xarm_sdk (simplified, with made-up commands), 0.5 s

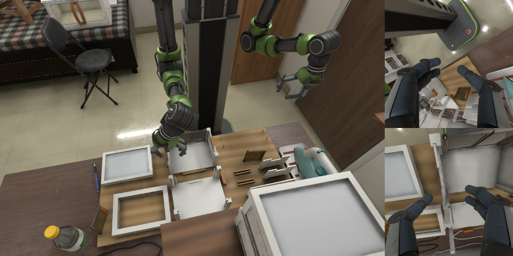R 416 -282 139, -7 7 -100, 4 100 6, 62, tips 0 -40 145, 12 39 146, -12 39 146. L 270 235 217, -29 -41 -87, 65 58 -49, 31, tips 0 25 145, 12 -24 147, -12 -24 146. Base. Camera 830 -273 842, -59 11 -80, 20 98 -1
right.set_servo_cartesian([415.9, -282.2, 138.7, 176.4, -4.2, 177.9])
right.set_gripper_position(415)
right.move_thumb(0.0, -40.0, 145.0)
right.move_index(11.5, 38.6, 146.4)
right.move_middle(-11.5, 38.5, 146.3)
left.set_servo_cartesian([270.0, 235.3, 217.2, -150.6, 5.8, 134.9])
left.set_gripper_position(212)
left.move_thumb(0.0, 24.9, 145.2)
left.move_index(11.5, -23.8, 146.8)
left.move_middle(-11.5, -23.6, 146.3)
base.move(0.0, 0.0, 0.0)

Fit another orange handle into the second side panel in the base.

right.set_servo_cartesian([524.1, -228.3, 167.9, 177.2, 9.8, 173.7])
right.set_gripper_position(419)
right.move_thumb(0.0, -40.3, 145.0)
right.move_index(11.5, 39.0, 146.4)
right.move_middle(-11.5, 38.9, 146.3)
left.set_servo_cartesian([270.5, 235.4, 216.8, -150.6, 5.8, 134.9])
left.set_gripper_position(211)
left.move_index(11.5, -23.5, 146.4)
left.move_middle(-11.5, -24.2, 147.1)
base.move(0.2, 0.1, 0.0)
